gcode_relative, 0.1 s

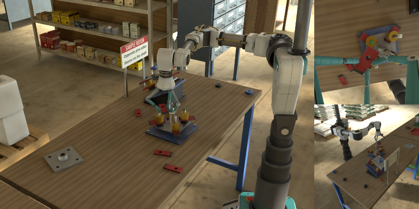R 548 16 134, 0 0 -100, -91 -42 0, 33, tips 0 -29 166, 17 12 166, -16 11 165. Base. Camera 317 1476 988, 16 -86 -48, -98 -18 -1

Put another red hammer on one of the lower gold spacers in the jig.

G91 G1 X-12.6 Y2.0 Z-6.3 A-0.1 B-0.1 C-0.5 S17.9
M100 (index) 0.1 -1.2 0.0
M100 (middle) -0.9 -1.1 1.0
